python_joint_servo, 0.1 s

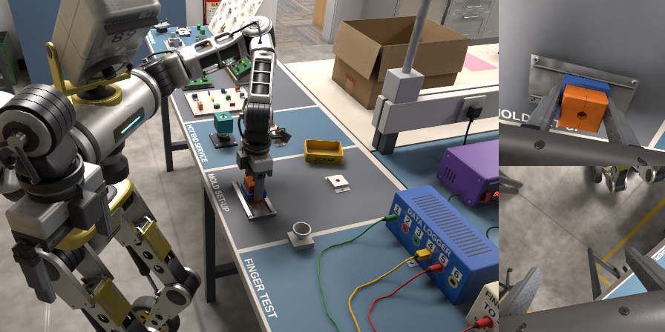R joints 23 134 -1 111 137 -97 14, 268 -380 288, 0 0 -100, 0 100 0, 110. L joints 115 39 -118 122 -79 71 114, 359 137 43, 0 0 -100, 61 -79 0, 54. Torso joints 377. Base. Camera 588 -675 723, -23 78 -59, 95 32 4
right.servo_j([0.395, 2.334, -0.021, 1.936, 2.395, -1.690, 0.248])
right.gripper.move(0.110)
left.servo_j([2.007, 0.684, -2.060, 2.122, -1.378, 1.231, 1.984])
left.gripper.move(0.054)
torso.move(0.377)
base.move(0.000, 0.000, 0.000)

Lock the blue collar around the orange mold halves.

left.gripper.move(0.072)
